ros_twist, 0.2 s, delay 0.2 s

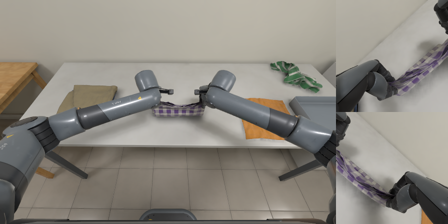R 612 -175 914, -12 -1 -99, 99 6 -12, 0, tips 16 35 124, 24 51 125, 6 52 125, -13 48 121. L 613 55 915, -12 2 -99, -99 7 12, 0, tips 16 -36 124, 24 -52 125, 6 -52 125, -13 -48 121. Base. Head 0 52. Camera 126 0 1464, 62 0 -78, 0 -100 0

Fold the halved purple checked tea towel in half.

right_twist: {linear: {x: -0.061, y: 0.000, z: -0.038}, angular: {x: 0.00, y: 0.00, z: 0.00}}
right_gripper: {position: 0.000}
right_thumb: {thumb_x: 0.000, thumb_y: 0.000, thumb_z: 0.000}
right_index: {index_x: 0.000, index_y: 0.000, index_z: 0.000}
right_middle: {middle_x: 0.000, middle_y: 0.000, middle_z: 0.000}
right_ring: {ring_x: 0.000, ring_y: 0.000, ring_z: 0.000}
left_twist: {linear: {x: -0.063, y: 0.003, z: -0.040}, angular: {x: 0.00, y: 0.00, z: 0.00}}
left_gripper: {position: 0.000}
left_thumb: {thumb_x: 0.000, thumb_y: 0.000, thumb_z: 0.000}
left_index: {index_x: 0.000, index_y: 0.000, index_z: 0.000}
left_middle: {middle_x: 0.000, middle_y: 0.000, middle_z: 0.000}
left_ring: {ring_x: 0.000, ring_y: 0.000, ring_z: 0.000}
cmd_vel: {linear: {x: 0.000, y: 0.000}, angular: {z: 0.00}}
head: {pan: 0.00, tilt: 0.00}
